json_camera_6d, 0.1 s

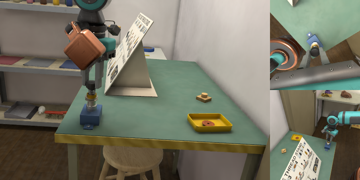R -116 -21 645, -8 93 36, 92 21 -33, 29. Camera 335, 7 -93 -36
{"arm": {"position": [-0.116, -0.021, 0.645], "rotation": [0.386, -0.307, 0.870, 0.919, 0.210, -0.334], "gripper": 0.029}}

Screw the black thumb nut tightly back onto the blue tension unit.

{"arm": {"position": [-0.116, -0.021, 0.645], "rotation": [0.597, -0.254, 0.761, 0.799, 0.273, -0.536], "gripper": 0.001}}
